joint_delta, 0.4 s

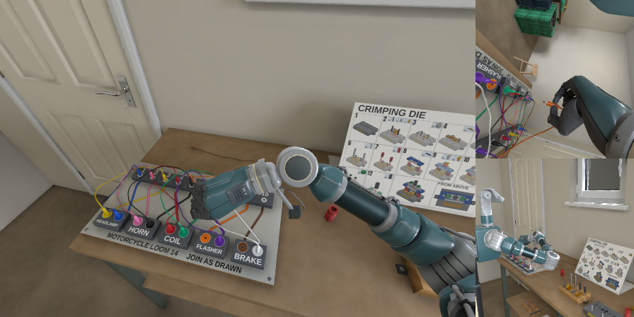R joints 61 29 -66 116 110 -51 -108, 372 168 1051, 28 81 -52, -92 37 7, 0, tips 18 35 106, 19 54 109, 7 45 63, -10 43 56, -22 42 51. Torso joints 704. Base. Camera 133 18 1430, 70 18 -69, 24 -97 0

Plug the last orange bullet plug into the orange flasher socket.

R445464489415568388256500t501507497i501494496m500500500r500499501l500500500 B500500500
